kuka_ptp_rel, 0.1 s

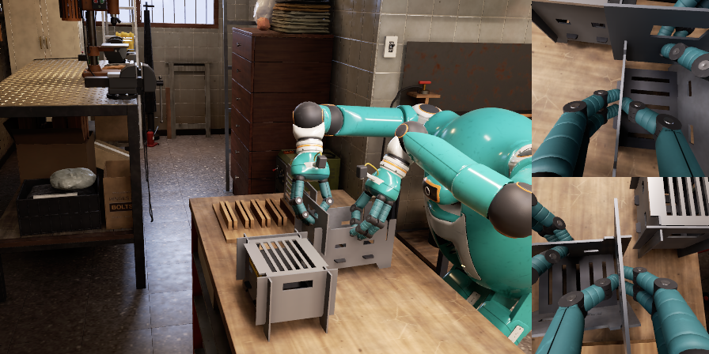R joints 114 28 -61 69 -85 76 -118, 566 134 116, 7 47 -88, 100 3 9, 0, tips 0 -8 144, 12 6 146, -12 6 146. L joints 97 69 -52 133 -109 103 -3, 479 187 103, 50 10 -86, 12 -99 -5, 0, tips 0 8 144, 12 -6 146, -12 -6 146. Torso joints 409. Base. Camera 952 1127 571, -25 -91 -32, -97 26 3

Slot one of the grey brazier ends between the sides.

R: PTP_REL {A1 -1.00, A2 -0.04, A3 -0.47, A4 0.57, A5 -0.65, A6 -0.93, A7 0.09}
